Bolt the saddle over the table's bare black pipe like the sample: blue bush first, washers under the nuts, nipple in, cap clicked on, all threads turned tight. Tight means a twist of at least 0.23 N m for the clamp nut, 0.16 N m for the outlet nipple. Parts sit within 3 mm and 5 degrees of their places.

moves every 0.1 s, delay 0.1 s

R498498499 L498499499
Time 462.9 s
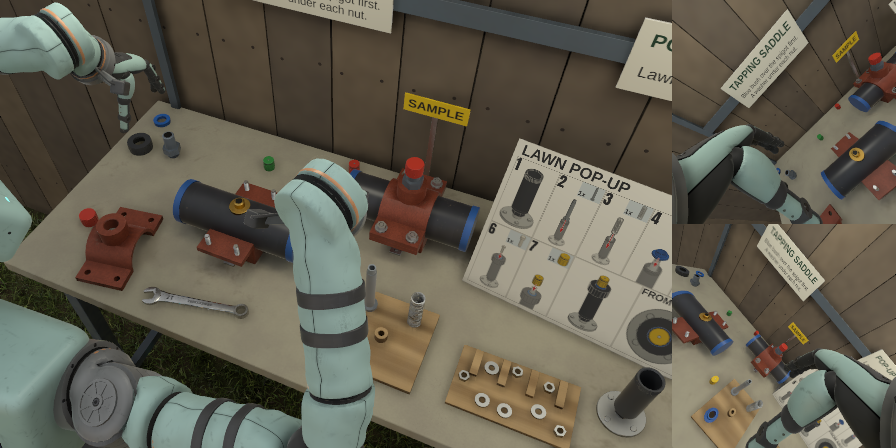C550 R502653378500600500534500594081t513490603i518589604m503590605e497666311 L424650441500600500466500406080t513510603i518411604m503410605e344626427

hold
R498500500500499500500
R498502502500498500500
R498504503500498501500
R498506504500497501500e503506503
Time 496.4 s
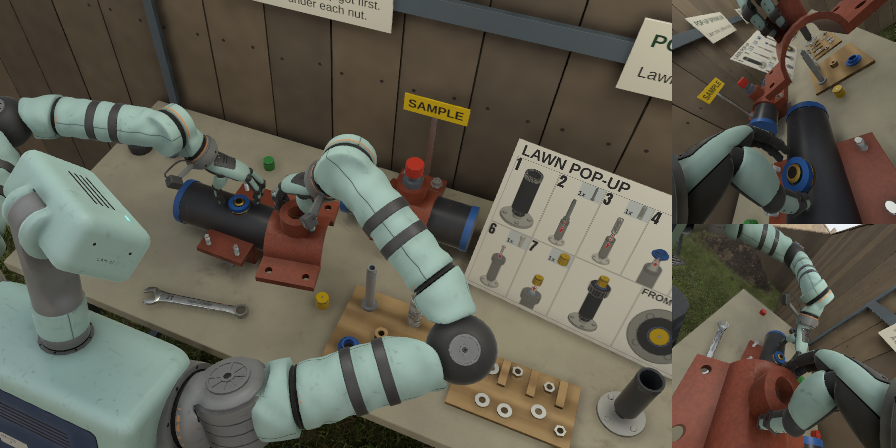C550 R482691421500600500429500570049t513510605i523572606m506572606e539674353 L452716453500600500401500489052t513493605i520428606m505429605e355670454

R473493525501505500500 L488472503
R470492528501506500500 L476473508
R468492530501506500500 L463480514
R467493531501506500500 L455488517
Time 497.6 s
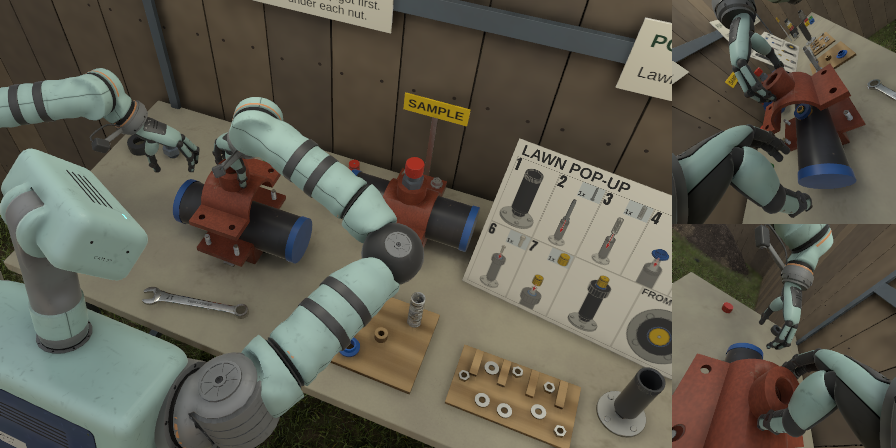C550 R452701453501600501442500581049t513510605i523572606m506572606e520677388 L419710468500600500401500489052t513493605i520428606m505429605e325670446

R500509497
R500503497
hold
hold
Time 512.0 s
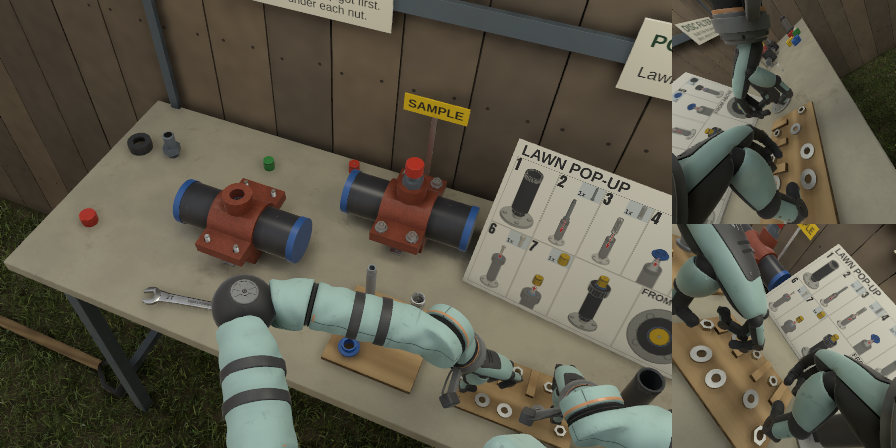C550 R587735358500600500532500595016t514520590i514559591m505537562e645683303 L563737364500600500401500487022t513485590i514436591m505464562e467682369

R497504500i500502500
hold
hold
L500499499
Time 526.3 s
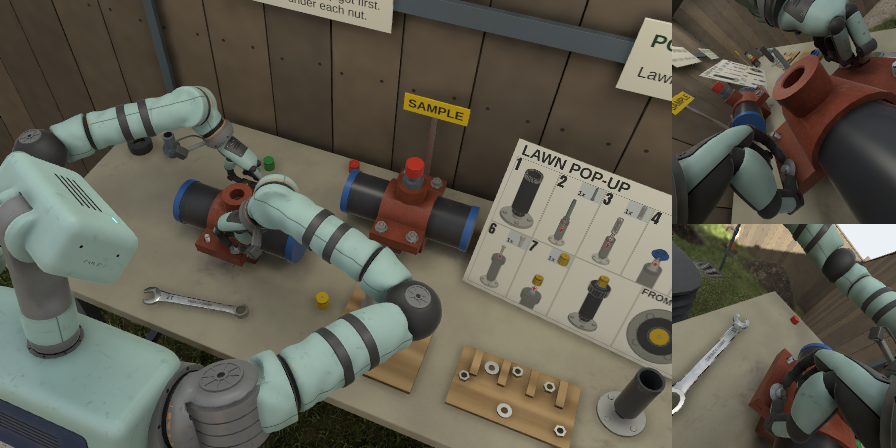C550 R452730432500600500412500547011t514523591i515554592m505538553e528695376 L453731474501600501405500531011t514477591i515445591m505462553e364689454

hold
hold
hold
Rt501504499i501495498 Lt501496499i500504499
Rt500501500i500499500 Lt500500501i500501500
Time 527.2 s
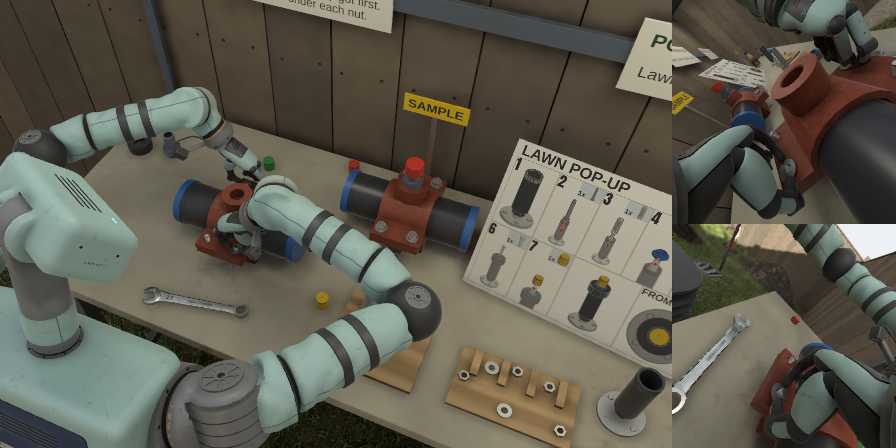C550 R452730432500600500412500547013t514521591i514556592m505538553e528695376 L453731474500600501405500531013t514479591i515444591m505462553e364689454

Rm500500505 Lm500501502
Rt500499500m500500505 Lt500501500i499498500m500501505
Rm500500505 Lm500502506
Rm500499504 Lm500501506
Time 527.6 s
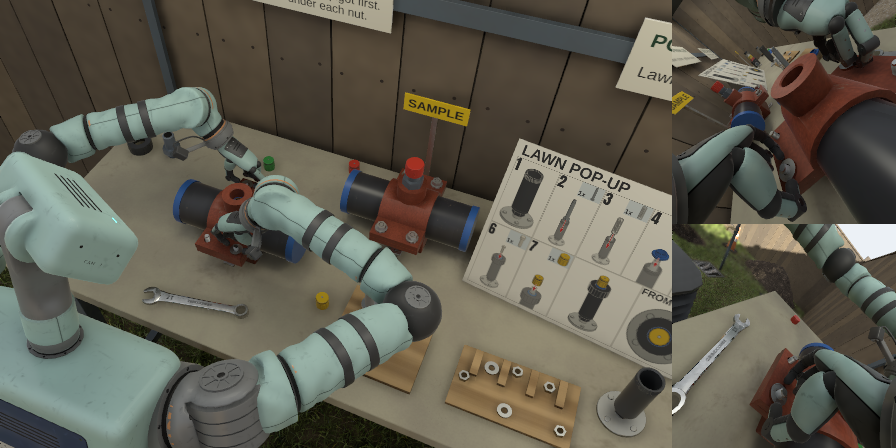C550 R452730432500600500412500547018t514518591i514560592m505537559e528695376 L453731474501600501405500531017t514482591i515440591m505463557e364689454

R499497499 L500496499m500500505
R499493499 L500492499e504494500
R500488499m500500501 L499488499
R500483499 L498484498
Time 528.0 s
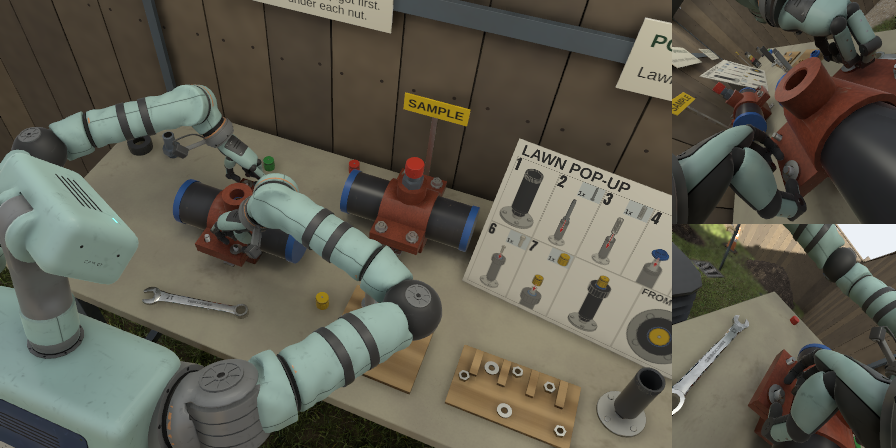C550 R452728432500600500412500547017t514519591i514560592m505536562e528694376 L453728474500600501405500531017t514482591i514440591m505463562e364687454

R506482498500502500500 L499477498
R517483495500506500500 L499471498
R528482492500509500500 L500465495
R535479491500510500500 L502460489
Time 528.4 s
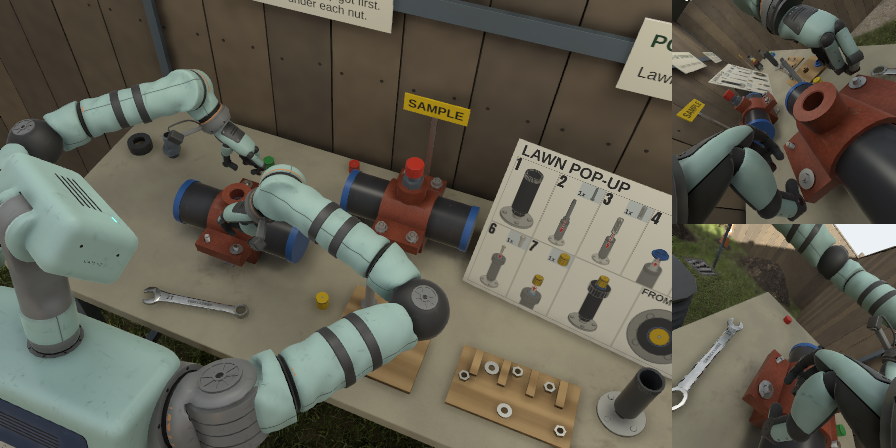C550 R459720431500600501416500554017t514519591i514560592m505536562e532688370 L453717474501600501405500531017t514482591i514440591m505463562e365681454

R539477490500511500500 L502465487500495500500
R540477490500511500500 L501478490500487500500
R537478491500511500500 L500488492499479500500e490483498
R534480492499510499500 L500492492499473500500
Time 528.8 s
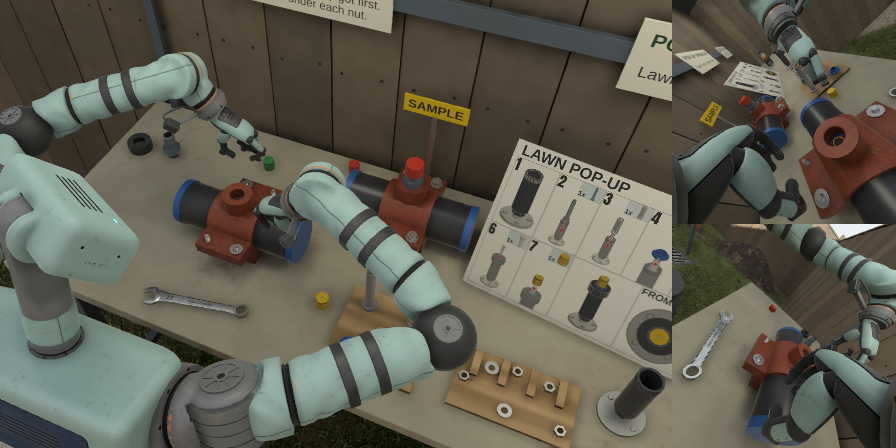C550 R476711427499600501426499567017t514519591i514560592m505536562e537681354 L454706469500600500401500513017t514482591i514440591m505463562e362672453

R531481493499509499500 L500493490500470500500
R527483493500508500500 L501494489500469500500
R523486494500507500500 L502495488500469499500
R519489495500506500500 L502496488500469499500
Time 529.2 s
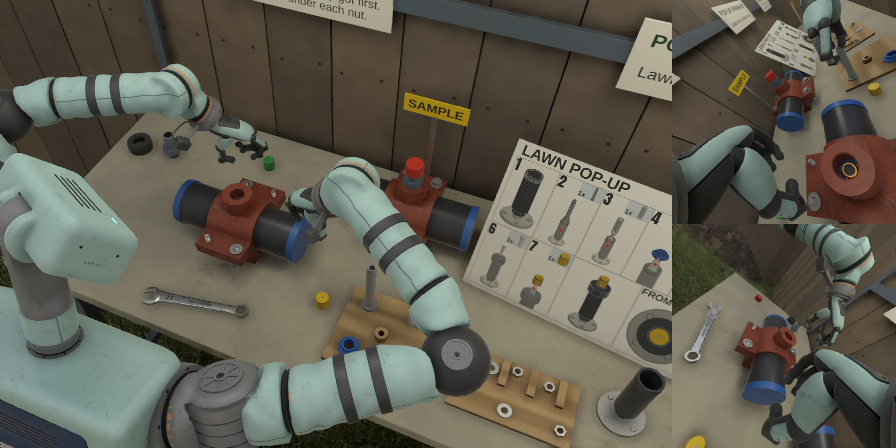C550 R489704424499600500435499576017t514519591i514560592m505536562e538676344 L455704465500600501405500467017t514482591i514440591m505463562e359661450

R512491497500504499500 L501496488500468500500
R504495498 L501497488499468500500
R500498499 L501498488499468499500
R499499499500500500500 L502498488500469500500e525475482
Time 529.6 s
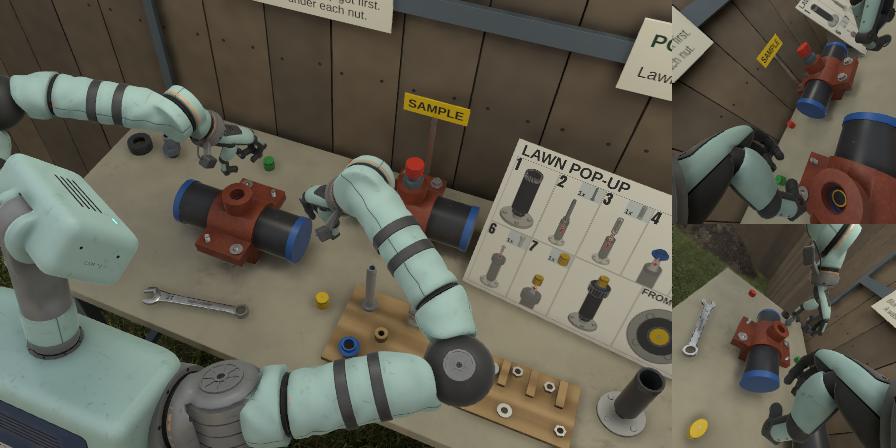C550 R493702424500600500438500578017t514519591i514560592m505536562e539675342 L456704460500600500431500427017t514482591i514440591m505463562e365649444

L501498489500471500500e526477481
L501498490500475500500
L500499493500482500500
L499499497
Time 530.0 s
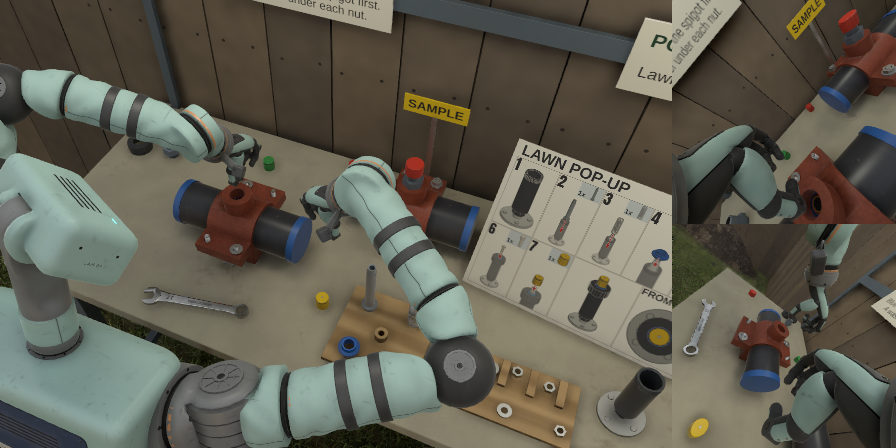C550 R493702423500600500438500578017t514519591i514560592m505536562e538675342 L457704456500600500462500408017t514482591i514440591m505463562e374641437

hold
hold
hold
R499498499
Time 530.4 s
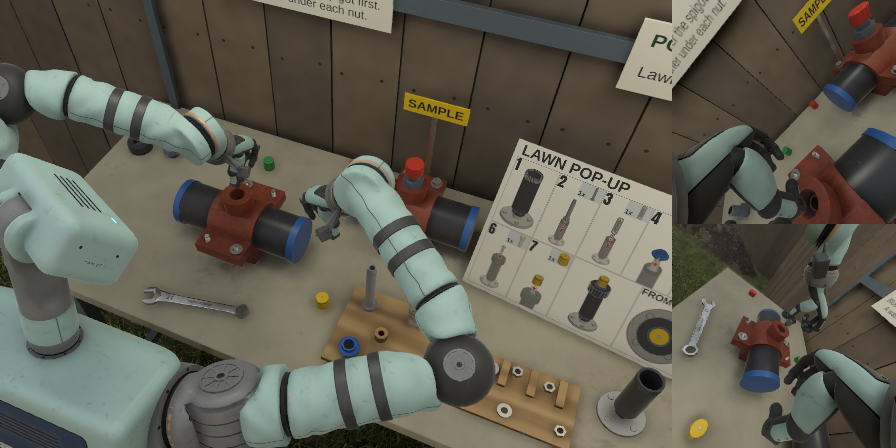C550 R493702424500600500438500578017t514519591i514560592m505536562e538675342 L457704456500600500463500407017t514482591i514440591m505463562e375641436

hold
B500498500
B498493500
B496486500
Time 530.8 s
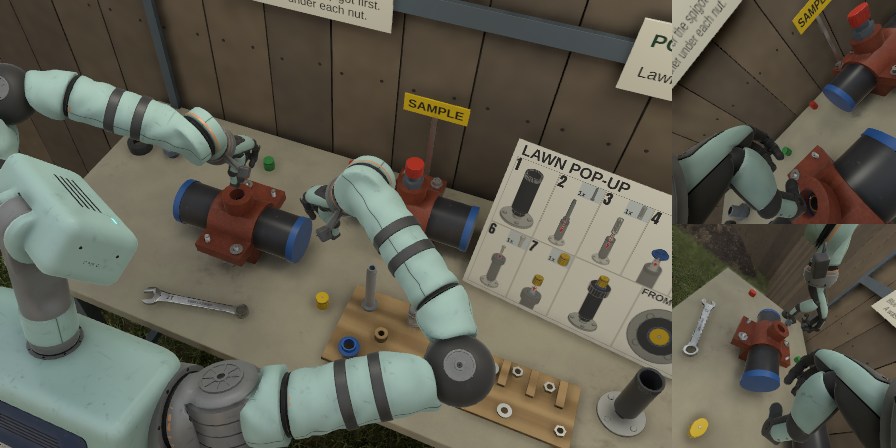C550 R493702424500600500438500578017t514519591i514560592m505536562e539675342 L457704456500600500463500407017t514482591i514440591m505463562e375641436

B495477500
B494470499
B492463499
B490457499
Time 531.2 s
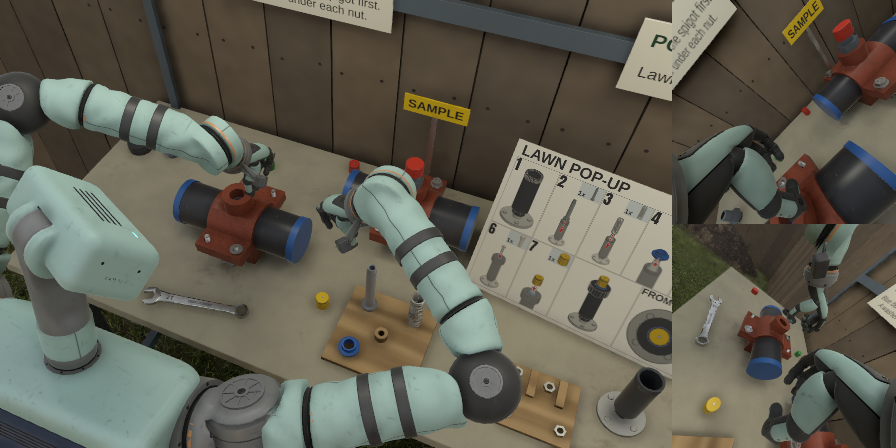C550 R504702416500600500438500579017t514519591i514560592m505536562e550675334 L469704448500600500463500407017t514482591i514440591m505463562e387641428

B489450500
B488445499
B487441499
B486438499
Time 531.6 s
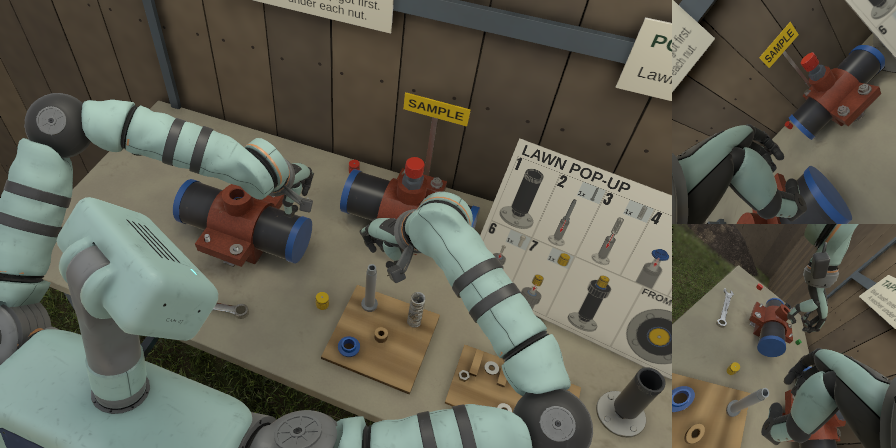C550 R525702402500600500438500579017t514519591i514560592m505536562e570675320 L489704434500600500463500407017t514482591i514440591m505463562e407641415

B485435499
L499498499 B485433499
B484432499
B484432499
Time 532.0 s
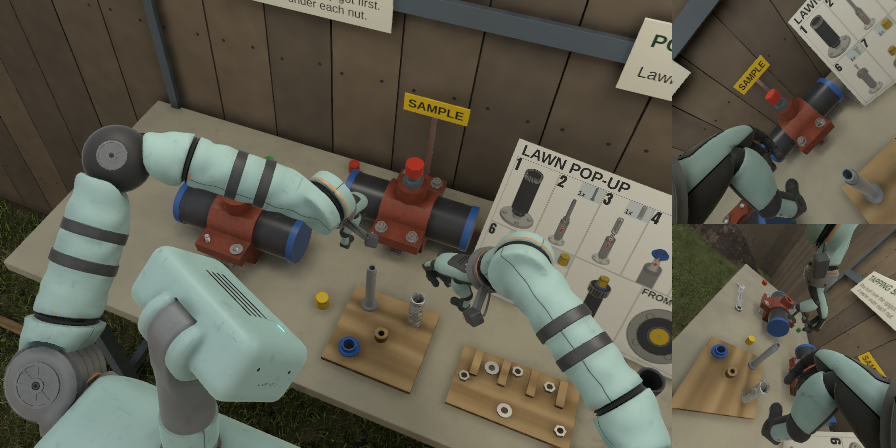C550 R550702384500600500438500579017t514519591i514560592m505536562e595675302 L514704417500600500462500407017t514482591i514440591m505463562e432641398

B485432499
B486434499
B486437499
B486440498
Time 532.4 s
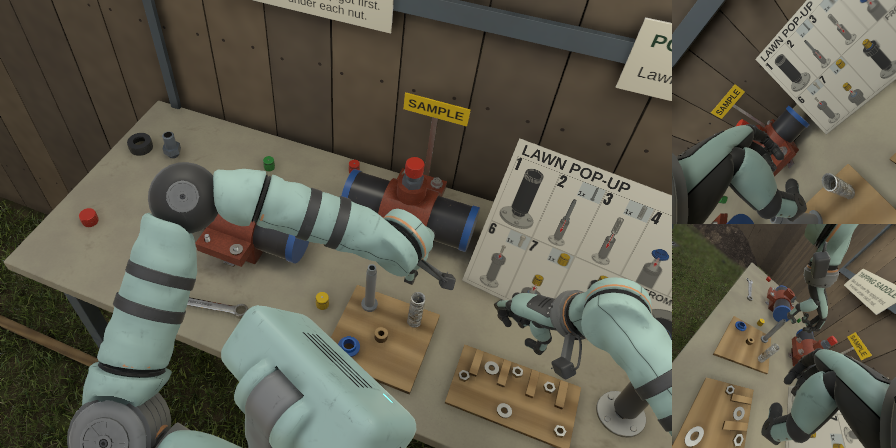C550 R575702367500600500439499579017t514519591i514560592m505536562e619675285 L539704399500600500462500407017t514482591i514440591m505463562e457641381

B487444499
B489450499
B490455499
B491461499
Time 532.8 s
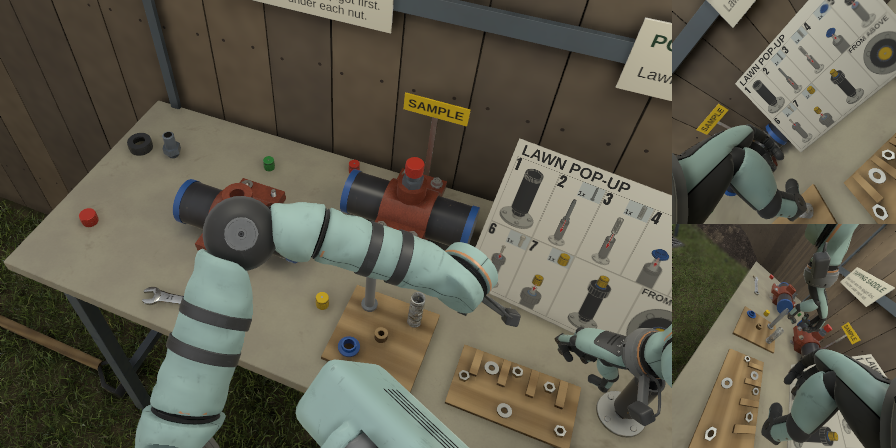C550 R593702353500600500439500579017t514519591i514560592m505536562e638675271 L557703386501600500462500408017t514482591i514440591m505463562e476641367

B493468500
B495475500
B496483500
B497491500
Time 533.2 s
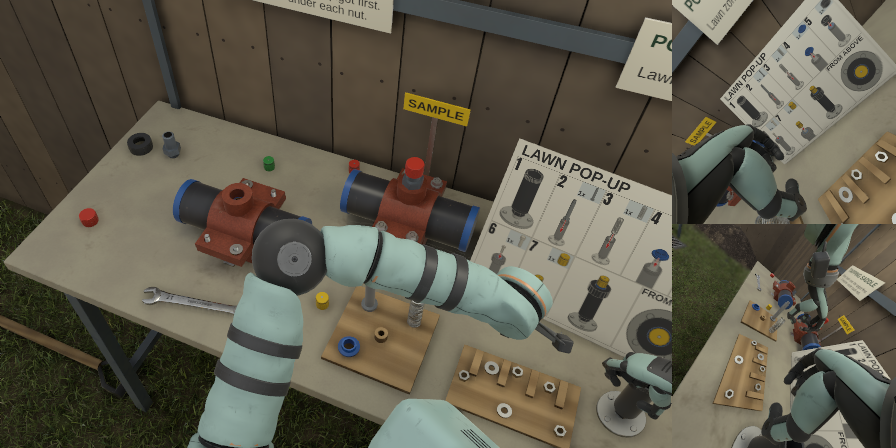C550 R604702346500600501439499579017t514519591i514560592m505536562e648675264 L569704379500600500462500408017t514482591i514440591m505463562e485641361

hold
hold
hold
hold
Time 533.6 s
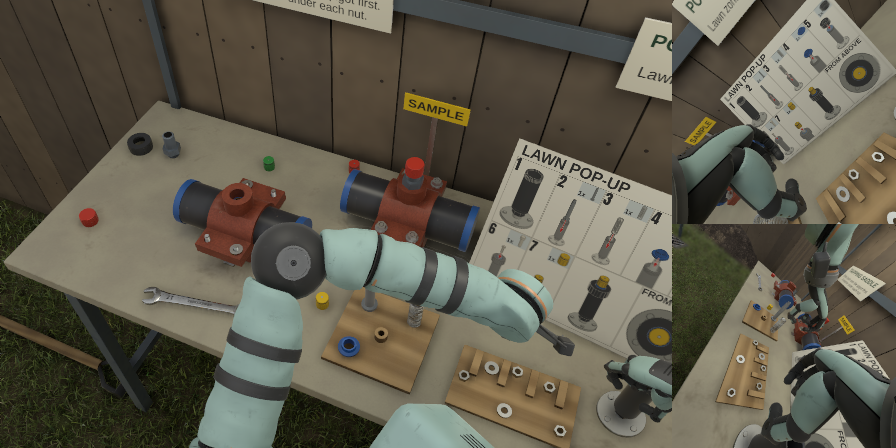C550 R604702346500600500439500579017t514519591i514560592m505536562e649675263 L568704379500600500462500408017t514482591i514440591m505463562e486641360

hold
hold
hold
hold
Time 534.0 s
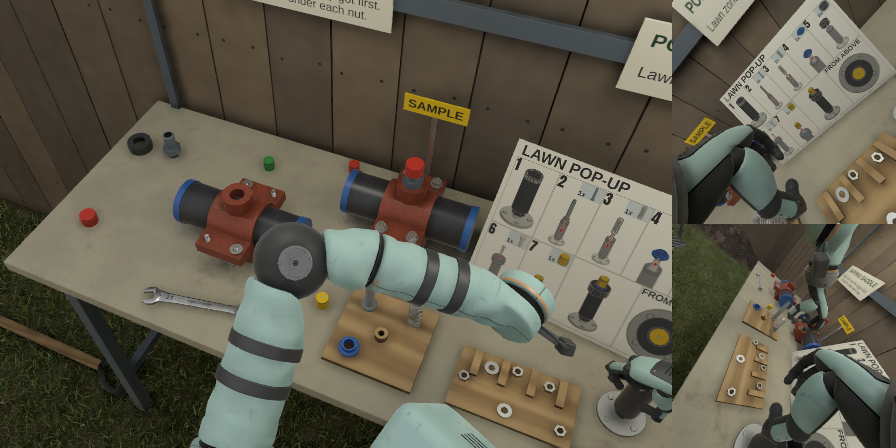C550 R604702345500600500439500579017t514519591i514560592m505536562e649675263 L569704378500600500462500408017t514482591i514440591m505463562e486641360

Rt500498499i500502499 L498512500t500502500i499498500
Rt500497499i500503499 L499525500t500503500i499497500
Rt500497500 L499533500
L498536500
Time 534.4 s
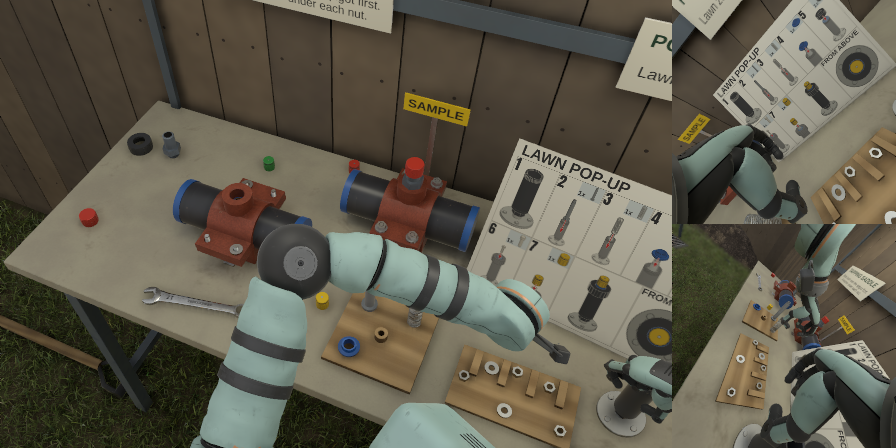C550 R604702346500600500439500579021t514516590i514563591m505536562e649675263 L569713379500600500462500408021t514484591i514438591m505463562e488645362

L498536500
L498534500
L498530500
L498526500
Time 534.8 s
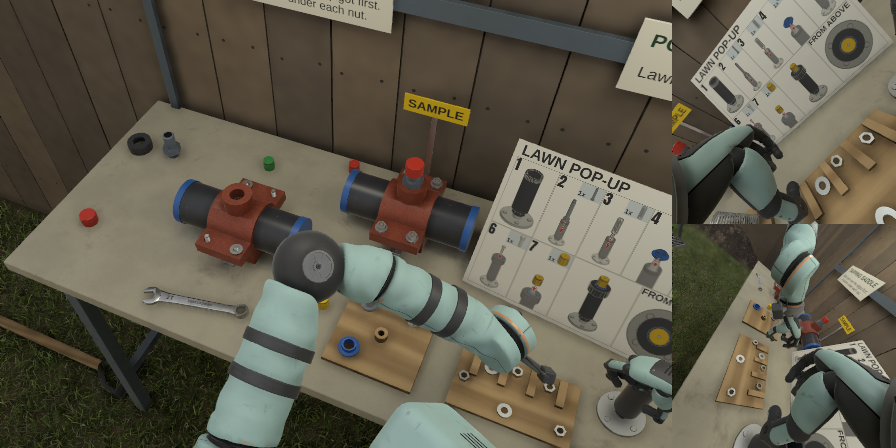C550 R604702346500600500439500579022t514515591i514563591m505536562e649675263 L568729379500600500462500408021t514485591i514437591m505463562e492652365

L499521500
L499517499500501500500
L498509499
hold
